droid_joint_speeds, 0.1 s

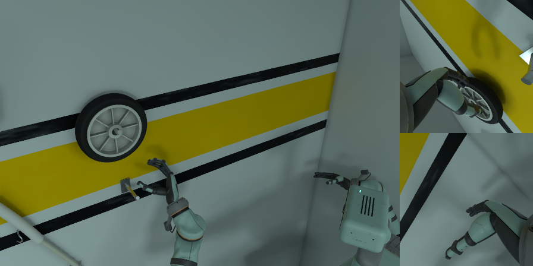R joints 3 46 37 124 -112 69 -111, 405 -354 1387, 42 90 9, 89 -39 -25, 81, tips 13 -10 103, 18 89 104, 3 90 105. L joints 43 88 -1 115 11 -50 14, 451 426 1686, 60 68 43, -47 73 -50, 55, tips 13 -6 105, 18 -73 106, 4 -73 105. Torso joints 442. Camera -312 751 2251, 73 -49 -47, -55 -83 0

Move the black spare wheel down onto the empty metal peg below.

[0.01, 0.00, -0.01, 0.00, -0.01, 0.00, 0.00, 0.00, 0.000, 0.000, 0.000, 0.000, 0.000, 0.000, 0.000, 0.000, 0.000, 0.86, 0.35, -0.92, -0.02, 0.91, -0.39, -0.99, 0.31, 0.000, 0.000, 0.000, 0.000, 0.000, 0.000, 0.000, 0.000, 0.000, 0.000]
